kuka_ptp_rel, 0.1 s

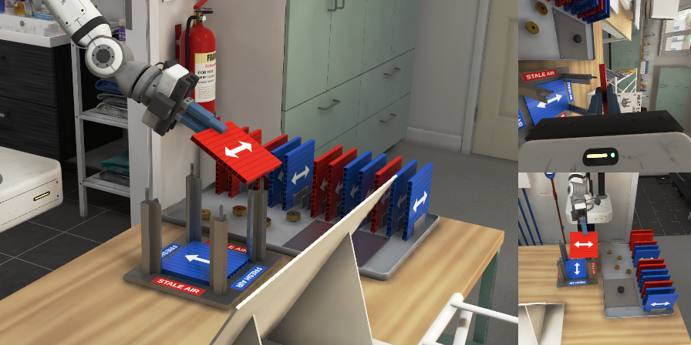R joints 0 11 123 -29 -19 -65, 658 36 234, 87 16 -47, 47 4 88, 8. Torso joints 495. Base. Camera 1337 -1061 643, -45 82 -35, 87 49 3

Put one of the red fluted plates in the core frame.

PTP_REL {A1 2.59, A2 0.01, A3 2.49, A4 -1.36, A5 -5.29, A6 -0.36}
GRIP(5.4)
